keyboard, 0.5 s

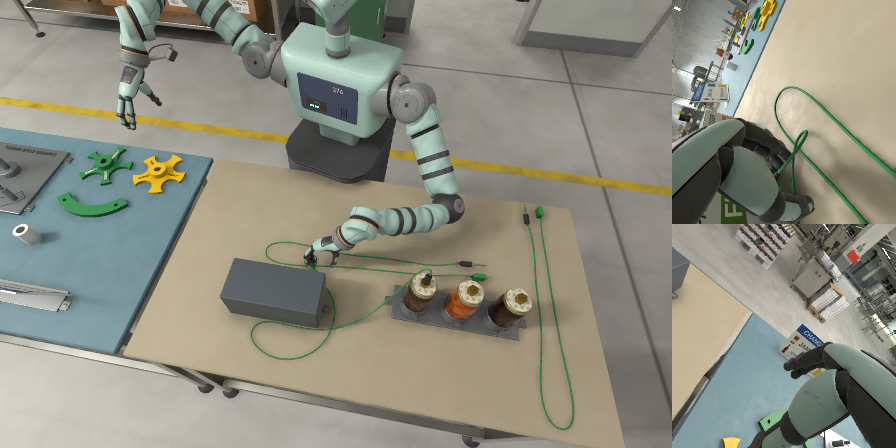R -478 599 718, 0 100 0, -43 0 -90, 81, tips 13 -10 103, 18 89 104, 3 90 105. L -26 876 439, -5 96 -27, 99 0 -17, 40, tips 13 -13 104, 18 -65 105, 4 -66 105. Base. Camera 916, 1 84 54, 100 -1 0

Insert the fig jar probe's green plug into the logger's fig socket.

R> w1 L> a2 s15 x1 middle 0 1 0
